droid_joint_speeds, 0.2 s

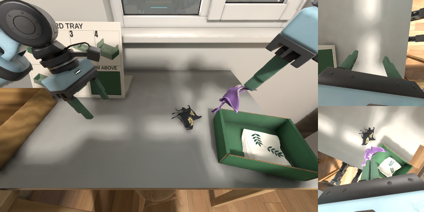R joints 154 51 -80 117 113 -96 35, 446 -194 1010, 20 17 -97, 58 -81 -2, 2. L joints 123 46 -67 106 105 -100 -41, 497 188 894, -7 -26 -96, -97 23 1, 73. Torso joints 251. Base. Head 0 46. Camera 241 0 1152, 70 0 -72, 0 -100 0

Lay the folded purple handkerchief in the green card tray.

[-0.08, 0.39, 0.05, 0.07, -0.04, -0.12, -0.22, 1.00, 0.00, 0.00, 0.00, 0.00, 0.00, 0.00, 0.00, 0.33, 0.000, 0.000, 0.000, 0.00, 0.00, 0.00]
